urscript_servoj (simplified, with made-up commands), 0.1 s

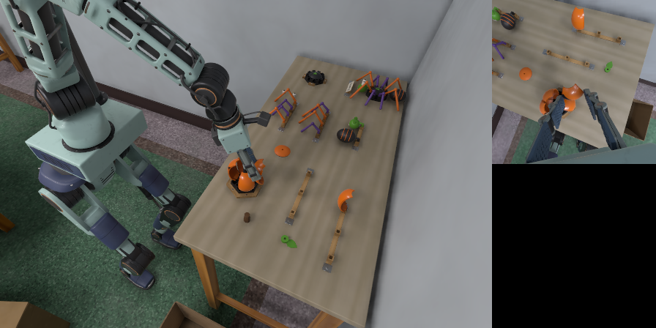R joints 21 20 33 115 -5 30 -22, 528 96 971, 28 18 -94, 56 -83 1, 48. Torso joints 336. Base. Camera 720 -367 1569, -27 59 -76, 90 43 1
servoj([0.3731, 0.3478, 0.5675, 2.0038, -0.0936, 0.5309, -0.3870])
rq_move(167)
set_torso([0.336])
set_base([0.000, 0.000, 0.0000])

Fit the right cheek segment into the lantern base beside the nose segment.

servoj([0.5968, 0.2831, 0.7000, 2.0670, 0.0323, 0.6031, -0.7119])
rq_move(177)
